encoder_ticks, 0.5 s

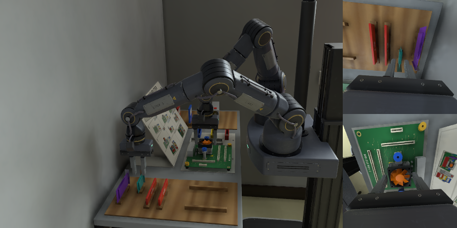R joints -72 60 -44 107 32 42 104, 359 47 66, 0 -1 -100, 100 -1 0, 70. L joints 24 49 19 69 -38 65 -85, 578 345 84, 0 -1 -100, 100 -1 0, 24. Torso joints 499. Base. Camera 257 1326 679, 18 -92 -35, -98 -17 -5
1232,2726,1552,3265,2418,2529,3229,70,2316,2605,2268,2828,1618,2790,1078,24,499,0,0,2048

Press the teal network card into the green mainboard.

1217,2703,1533,3263,2400,2558,3235,70,2316,2622,2262,2831,1612,2772,1084,24,499,0,0,2048
